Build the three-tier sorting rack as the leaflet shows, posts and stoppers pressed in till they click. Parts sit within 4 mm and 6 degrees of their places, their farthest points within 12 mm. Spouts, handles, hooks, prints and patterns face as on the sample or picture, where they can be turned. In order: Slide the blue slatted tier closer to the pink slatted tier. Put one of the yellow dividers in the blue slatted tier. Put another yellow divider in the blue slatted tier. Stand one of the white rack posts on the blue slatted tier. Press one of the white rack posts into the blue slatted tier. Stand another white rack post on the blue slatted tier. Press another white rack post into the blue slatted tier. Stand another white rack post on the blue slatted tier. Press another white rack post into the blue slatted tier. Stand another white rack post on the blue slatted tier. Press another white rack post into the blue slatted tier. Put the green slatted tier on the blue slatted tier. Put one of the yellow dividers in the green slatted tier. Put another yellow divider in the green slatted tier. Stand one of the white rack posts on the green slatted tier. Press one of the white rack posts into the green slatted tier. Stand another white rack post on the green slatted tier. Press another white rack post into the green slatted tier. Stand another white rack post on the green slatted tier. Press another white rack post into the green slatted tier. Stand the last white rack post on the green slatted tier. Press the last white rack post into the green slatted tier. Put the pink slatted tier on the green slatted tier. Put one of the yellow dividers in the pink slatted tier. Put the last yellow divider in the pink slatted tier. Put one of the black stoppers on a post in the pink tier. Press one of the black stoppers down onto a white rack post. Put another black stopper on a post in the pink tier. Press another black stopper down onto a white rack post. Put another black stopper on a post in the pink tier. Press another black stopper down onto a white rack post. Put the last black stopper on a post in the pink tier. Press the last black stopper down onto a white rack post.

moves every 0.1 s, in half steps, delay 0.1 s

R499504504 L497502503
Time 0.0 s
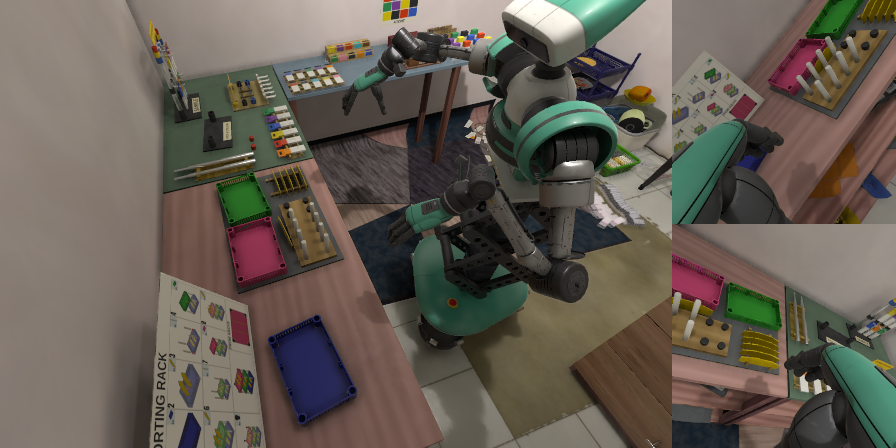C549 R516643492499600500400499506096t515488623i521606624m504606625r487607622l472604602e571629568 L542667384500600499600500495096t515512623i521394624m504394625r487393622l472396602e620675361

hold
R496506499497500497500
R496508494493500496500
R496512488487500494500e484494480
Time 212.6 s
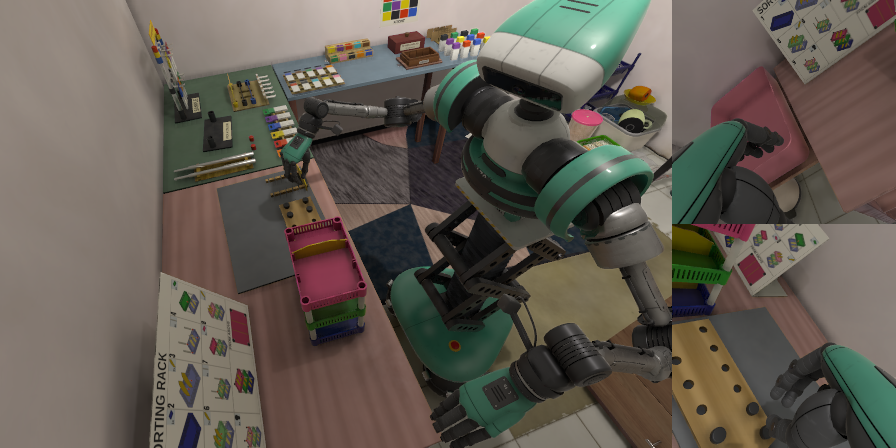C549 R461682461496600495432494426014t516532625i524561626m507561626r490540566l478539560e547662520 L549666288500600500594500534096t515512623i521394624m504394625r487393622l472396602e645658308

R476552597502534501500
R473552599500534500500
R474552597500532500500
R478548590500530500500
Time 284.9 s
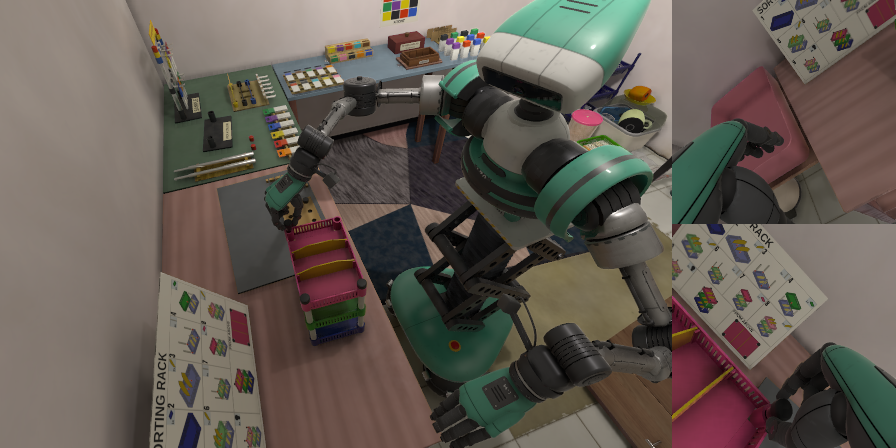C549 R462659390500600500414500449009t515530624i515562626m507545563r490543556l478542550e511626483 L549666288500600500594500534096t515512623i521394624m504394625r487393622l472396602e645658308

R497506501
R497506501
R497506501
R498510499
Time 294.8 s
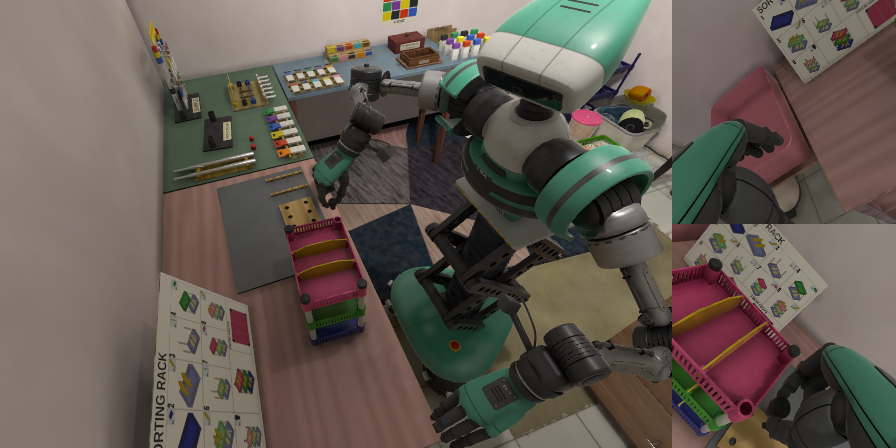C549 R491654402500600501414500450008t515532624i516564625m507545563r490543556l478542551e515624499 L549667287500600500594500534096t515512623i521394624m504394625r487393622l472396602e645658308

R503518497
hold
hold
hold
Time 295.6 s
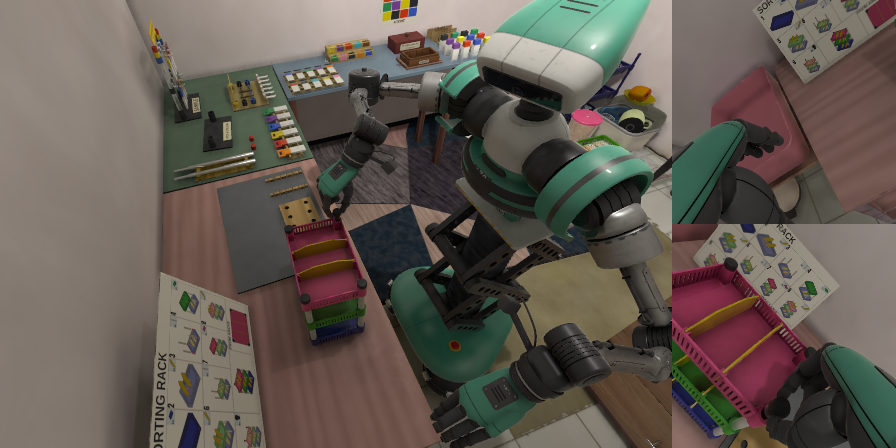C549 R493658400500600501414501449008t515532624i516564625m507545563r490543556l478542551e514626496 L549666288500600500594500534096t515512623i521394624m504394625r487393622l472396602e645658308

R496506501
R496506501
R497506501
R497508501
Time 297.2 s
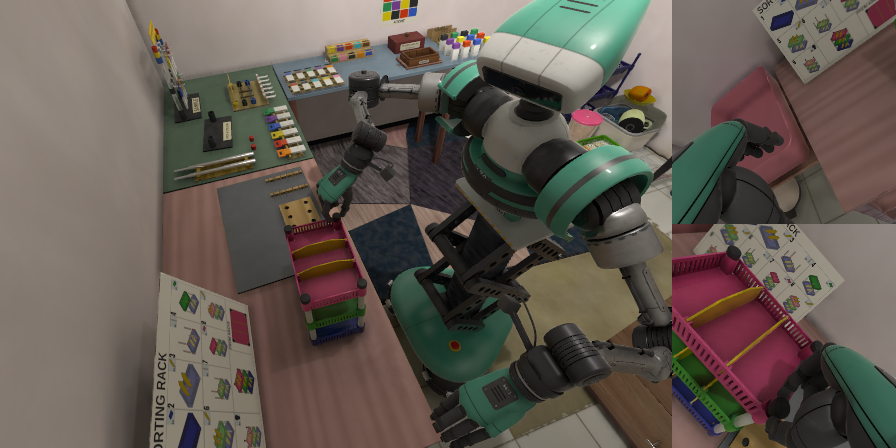C549 R493662400500600502414502449010t515530624i515566625m507545563r490543556l478542551e514628497 L549666288500600500594500534096t515512623i521394624m504394625r487393622l472396602e645658308

R510478508t500493500i500505500m500500502r500499501l500499501
R521482511497500501500t500493500i500505500m500499506r500499502l500498504
R527492515m500498507r500498506l500499503
R527502515m499499507r500499504l501498503
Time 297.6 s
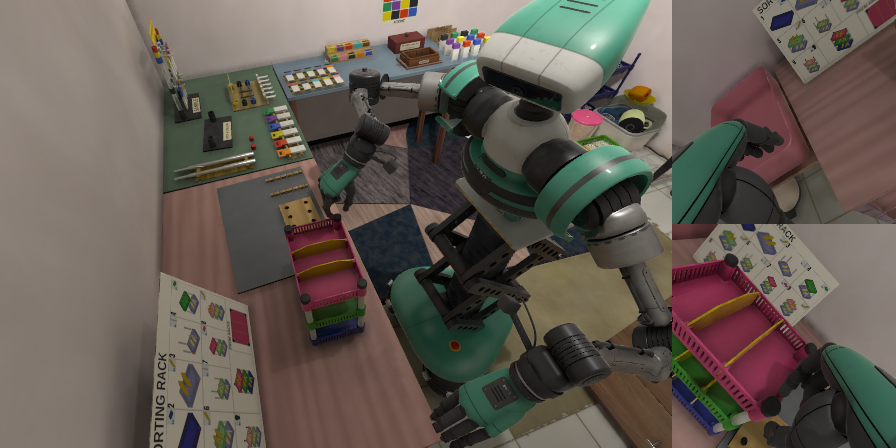C549 R495659401500600501414500449018t515524624i515570625m507544566r490542557l478540553e515626498 L549666288500600500594500534096t515512623i521394624m504394625r487393622l472396602e645658308

R518510510m499500505l501499504
R507514504r500498503
R501518503m500501502l500501503
R501522503r500499503l500500502
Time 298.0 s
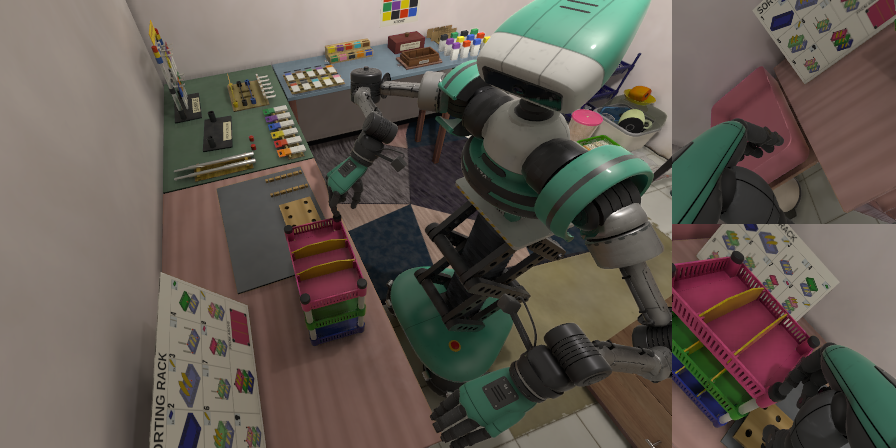C549 R498660403499600500414499449020t515522624i515572625m506543573r490540562l479539558e516627501 L549666288500600500594500534096t515512623i521394624m504394625r487393622l472396602e645658308

R501528503
R501534503i499501501r500501501e501504503
R503538505r500501501
R503542505r500501501
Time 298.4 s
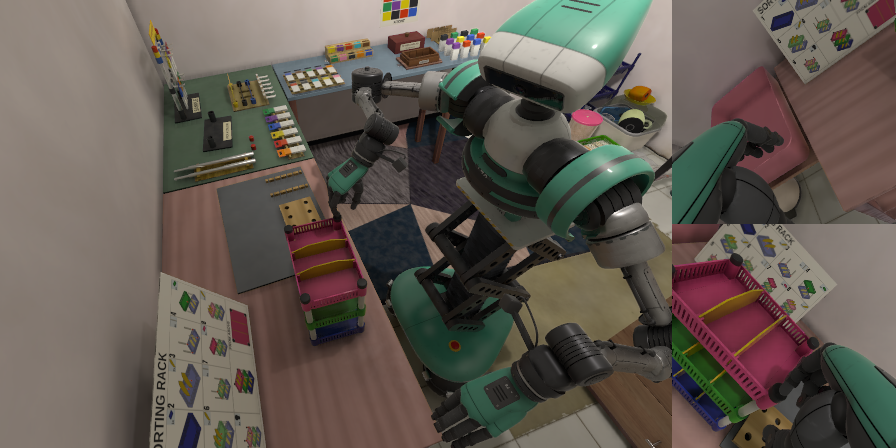C549 R498660403497600498414496449020t515522624i515571624m506544574r490539565l478539559e516627502 L550666288500600500594500534096t515512623i521394624m504394625r487393622l472396602e645658308

hold
Ri500501502
hold
hold
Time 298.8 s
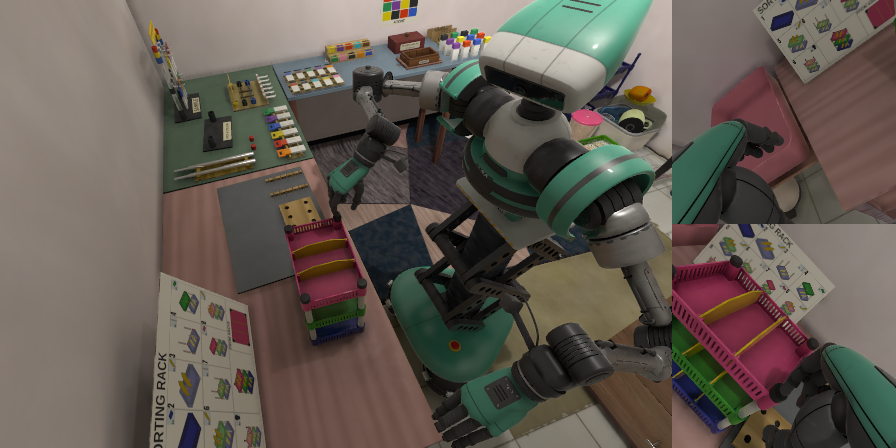C549 R498660403495600497414495449021t515522624i514571624m506544574r490540566l478539560e517627502 L550666288500600500594500534096t515512623i521394624m504394625r487393622l472396602e645658308

Ri501502502
hold
hold
R504532506t500499500i501503502
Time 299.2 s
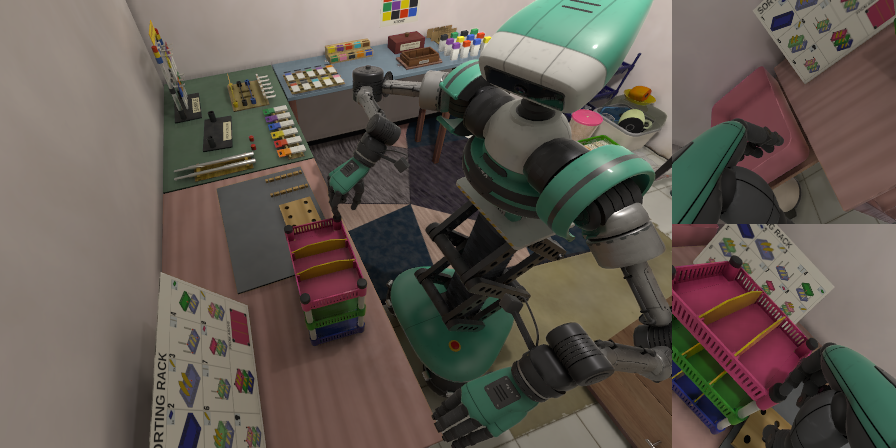C549 R498660403495600497414494449021t515522624i515571625m506544574r490540566l478539560e517627502 L550666288500600500594500534096t515512623i521394624m504394625r487393622l472396602e645658308

R508522507t500494500i501508501
R504512506i501508501
R499502502t500496500i501506500
R498488499
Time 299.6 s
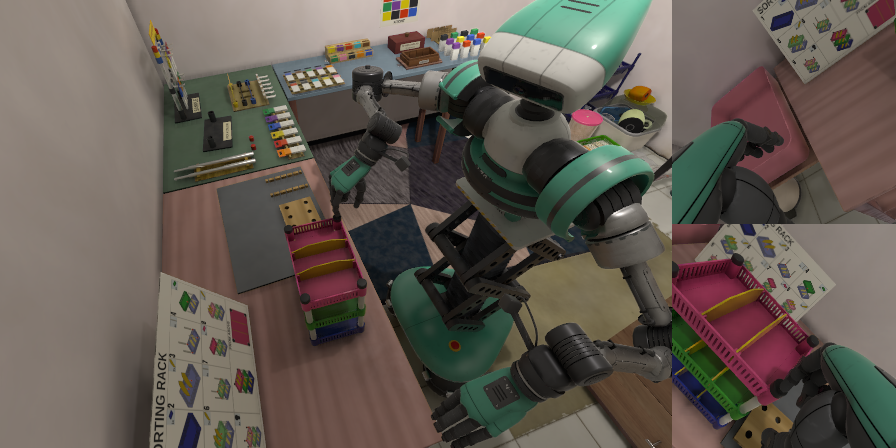C549 R500660404497600499414496449028t515518624i515577626m506544574r490540566l478539560e517627502 L550666288500600500594500534096t515512623i521394624m504394625r487393622l472396602e645658308

R497472501i500504500
R501448515501494498500i499499499
R504436533501486498500i499497499
R504450565501474498500i499497499
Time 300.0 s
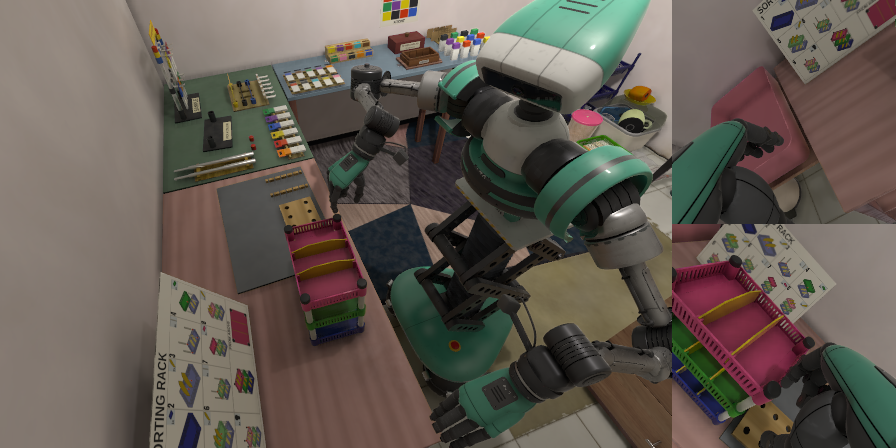C549 R499654405499600500415500448031t515516624i516581626m506544574r490540566l478539560e516625502 L549666287500600500594500534096t515512623i521394624m504394625r487393622l472396602e645658308

R504472588501466498500
R504488602500460500500i500499500
R504490602500460500500
R505490599500462500500
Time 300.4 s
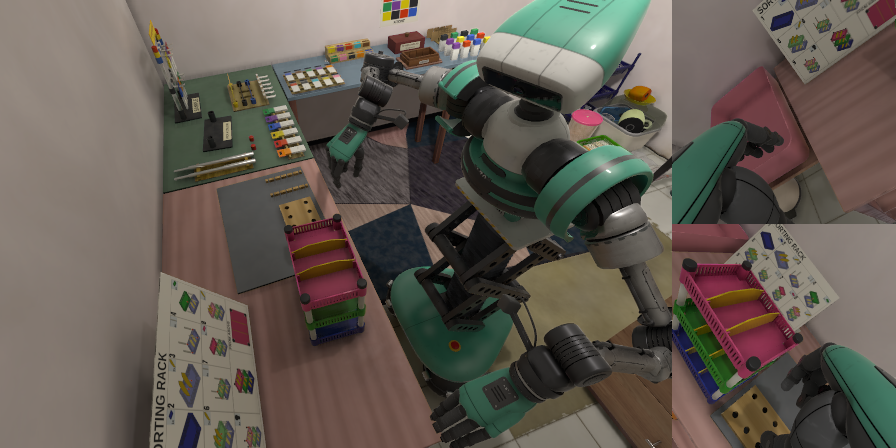C549 R500647421500600500428500430030t515516624i515578625m506544574r490540566l478539560e528623520 L549666288500600500594500534096t515512623i521394624m504394625r487393622l472396602e645658308

R505490590500464500500
R502492568500472500500
R499496546501482498500
R499498521503490499500
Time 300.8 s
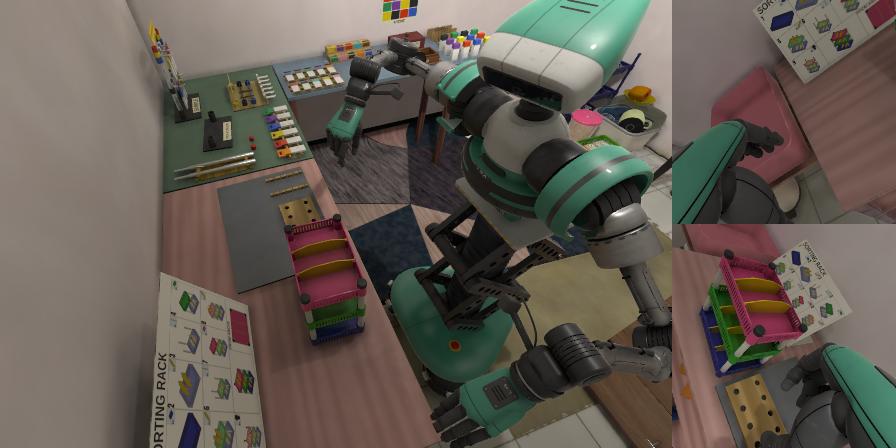C549 R501645439499600500447499415029t515516624i515577625m506544574r490540566l478539560e546620535 L549666288500600500594500534096t515512623i521394624m504394625r487393622l472396602e645658308

R499500508
R500500500
hold
hold
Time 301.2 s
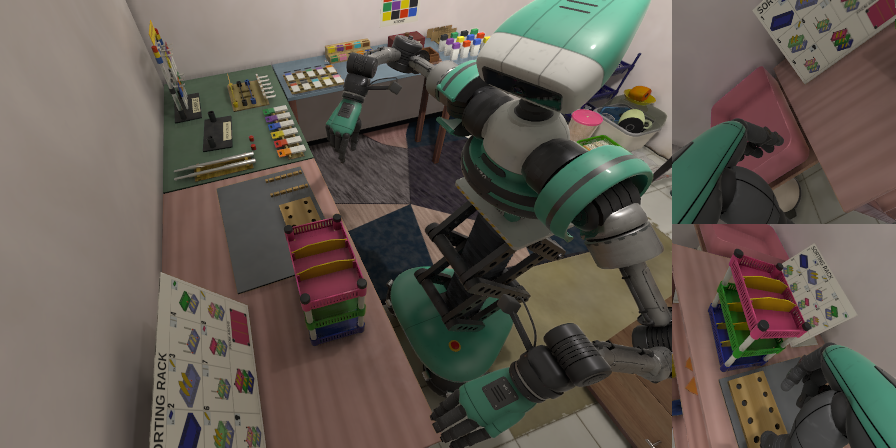C549 R501645442500600501451500413029t515516624i515577625m506544574r490540566l478539560e549620536 L549666288500600500594500534096t515512623i521394624m504394625r487393622l472396602e645658308

hold
hold
hold
hold
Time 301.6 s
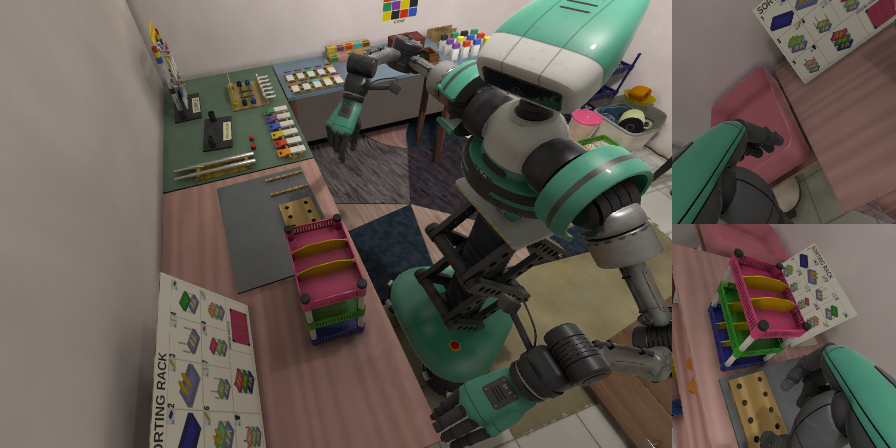C549 R501645442500600501451500413029t515516624i515577625m506544574r490540566l478539560e549620536 L549666288500600500594500534096t515512623i521394624m504394625r487393622l472396602e645658308

hold
hold
hold
hold
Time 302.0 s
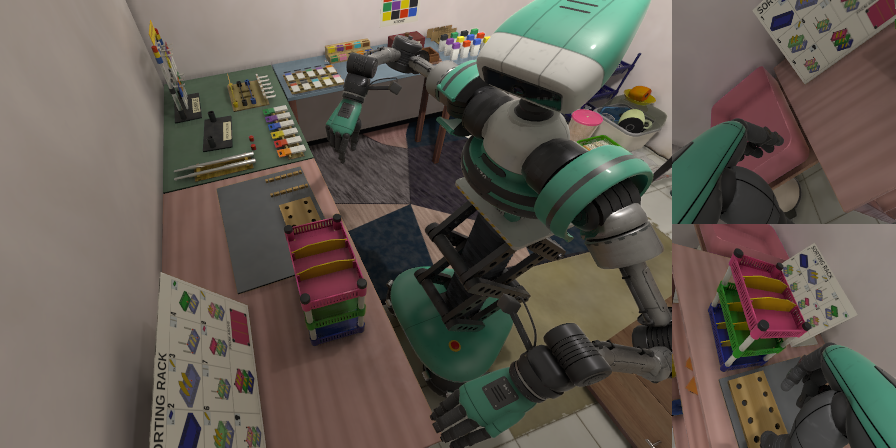C549 R501645442500600501451500413029t515516624i515577625m506544574r490540566l478539560e549620536 L549666288500600500594500534096t515512623i521394624m504394625r487393622l472396602e645658308

done
